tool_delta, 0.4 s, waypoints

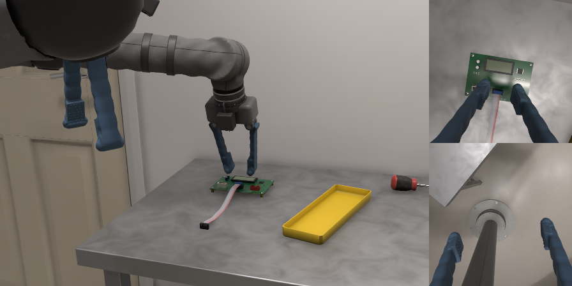R -173 188 718, 0 100 0, 51 0 -86, 124. L 36 399 1152, 10 96 25, 92 0 -38, 34. Camera 459, -1 29 96, 100 5 0

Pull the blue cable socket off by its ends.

L493497525500501500489
